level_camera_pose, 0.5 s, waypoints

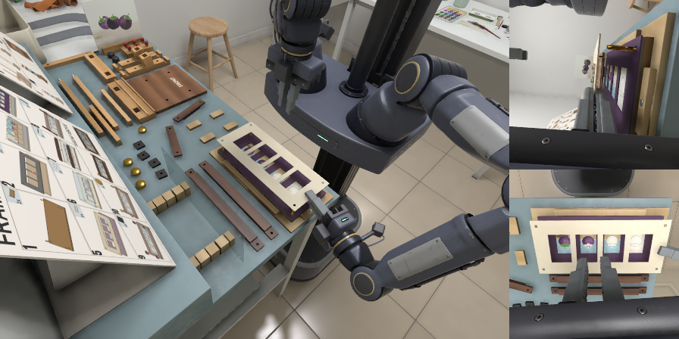R 103 410 549, 0 100 0, 73 0 -69, 14. L 176 572 401, -46 0 89, 0 100 0, 1. Base. Camera 634, 5 77 64, 100 -7 0
R526603387500600500573500431014 L544643350454500589500600500001 B500500500

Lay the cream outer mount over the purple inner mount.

L544645350454500589500600500000
